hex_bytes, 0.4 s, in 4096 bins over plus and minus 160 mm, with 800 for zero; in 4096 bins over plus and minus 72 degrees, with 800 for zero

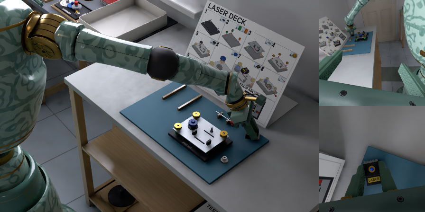R 307 1166 1218, 47 87 -14, -27 -1 -96, 27. L -468 939 1586, 72 22 -66, -68 39 -62, 110. Base. Camera 1195, 0 65 76, 100 0 0

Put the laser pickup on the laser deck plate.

8BB865544858804763FD3800800800800800800000800800800
